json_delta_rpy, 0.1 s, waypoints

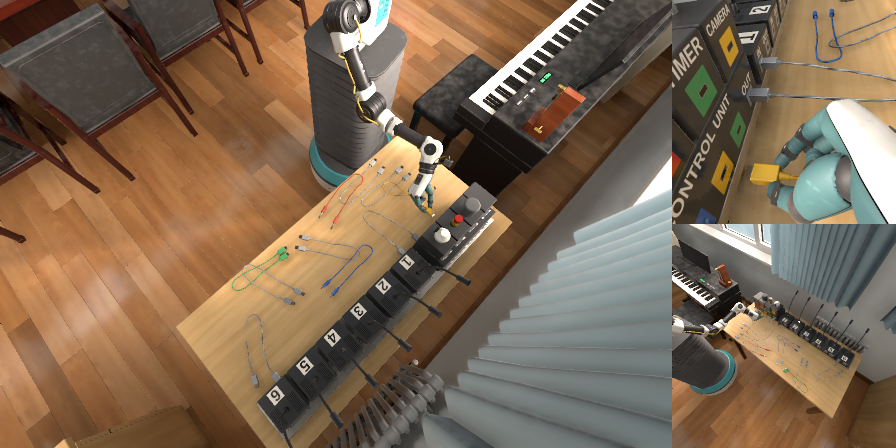R 603 -417 53, 67 -22 -71, -35 -94 -4, 5, tips 12 33 124, 16 60 125, 7 45 62, -10 43 56, -22 42 51. Base. Camera 603 -1019 1199, -20 28 -94, 81 58 0

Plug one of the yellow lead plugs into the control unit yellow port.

{"arm": {"position": {"x": 11.1, "y": -2.2, "z": -1.3}, "rotation": {"roll": 0.2, "pitch": 0.2, "yaw": -0.2}, "grip": 0.00, "thumb": {"thumb_x": 4.0, "thumb_y": 23.0, "thumb_z": -9.0}, "index": {"index_x": 4.0, "index_y": -22.0, "index_z": -9.0}, "middle": {"middle_x": -0.1, "middle_y": -0.3, "middle_z": 0.7}, "ring": {"ring_x": -0.1, "ring_y": 0.3, "ring_z": -0.3}, "little": {"little_x": 0.4, "little_y": 0.0, "little_z": 0.1}}, "base": {"forward": 0.1, "left": 0.6, "turn_left": 0.0}}
